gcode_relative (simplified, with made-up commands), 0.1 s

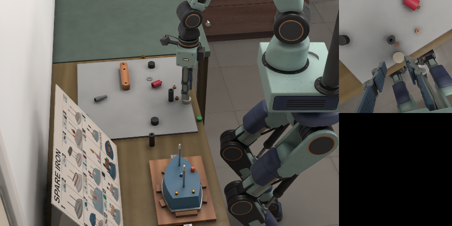R 344 22 851, 0 1 -100, -20 -98 -1, 46. Base. Camera 419 1418 1988, -1 -75 -66, -100 1 1

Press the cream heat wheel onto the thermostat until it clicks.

G91 G1 X-0.1 Y-0.8 Z-0.8
